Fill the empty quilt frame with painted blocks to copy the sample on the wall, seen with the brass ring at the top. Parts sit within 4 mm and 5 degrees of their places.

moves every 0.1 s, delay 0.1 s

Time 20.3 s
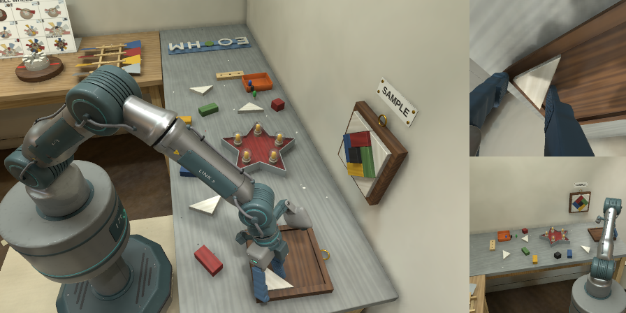C545 R532700336527594479561500579066e439587374

hold
R499497501
R499492501
R499486501500499499500
R498481503
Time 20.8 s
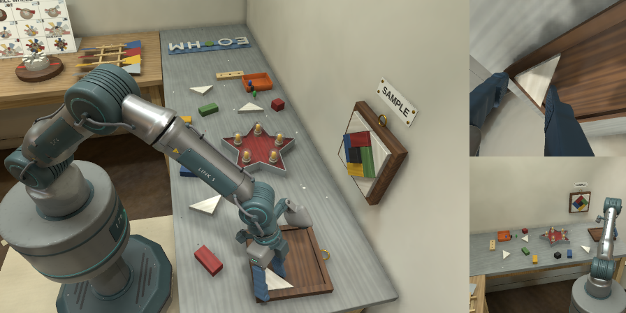C545 R532698336527594479561500579066e439586374

R492478509500496500500
R486477517501492501507
R475480530501486503500
R466484543501480503500
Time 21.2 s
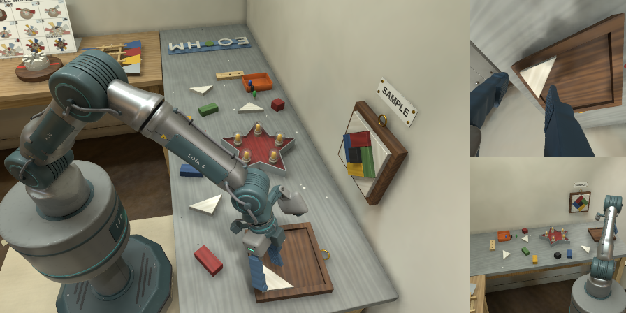C545 R529689341528594482554500584068e433580376

R458490554499475502500
R453497558498473502500
R451505560498472504500
R451511560497472506500
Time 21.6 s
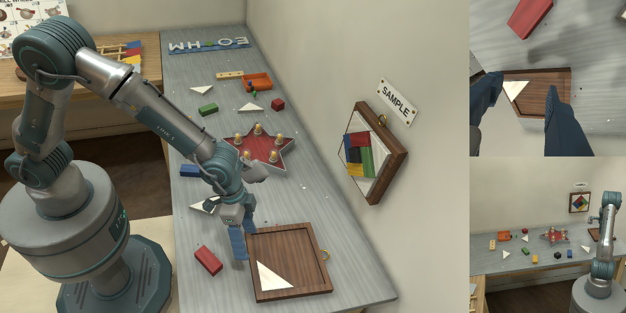C545 R511685362530595490522503598073e419568384

R451515560497472509500
R450516560498473513500
R452517555499474515500
R457516549500477516500
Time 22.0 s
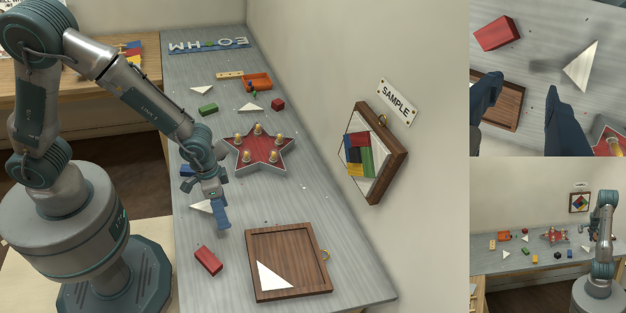C545 R491691387520598496482508598073e410562393

R467514536502482515500
R478511524502488512500
R489507512502494508500
R495504506501498504500
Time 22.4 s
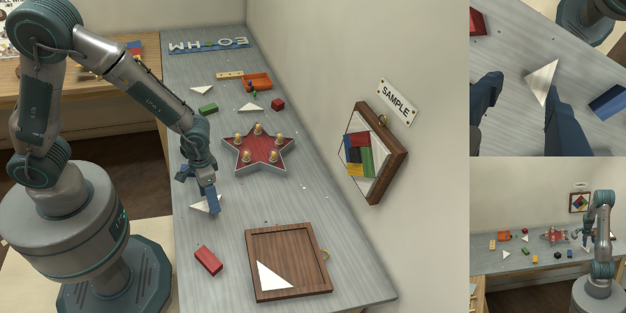C545 R479696400503600499459502591073e411563398

hold
hold
hold
hold
hold
